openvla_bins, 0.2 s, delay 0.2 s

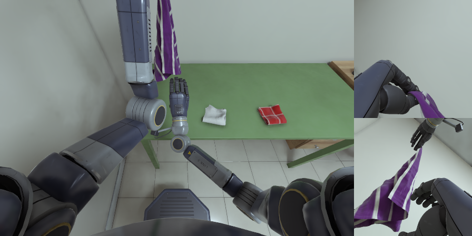R -14 -128 594, -6 -73 68, -1 -68 -73, 62, tips 15 8 124, 21 86 126, 4 85 126, -12 86 122, -28 88 109. L -65 -453 387, 0 -38 93, 0 93 38, 0, tips 13 -42 125, 22 -48 125, 7 -50 127, -13 -47 122, -28 -49 109. Base. Head 0 56. Camera 1491, 0 -56 -83

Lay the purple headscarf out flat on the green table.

125 124 126 153 127 129 165 128 128 128 128 128 128 128 128 128 128 128 128 128 128 128 128 128 128 128 128 128 0 128 128 128 128 128 128 128 128 128 128 128 128 128 128 128 128 128 128 128 128
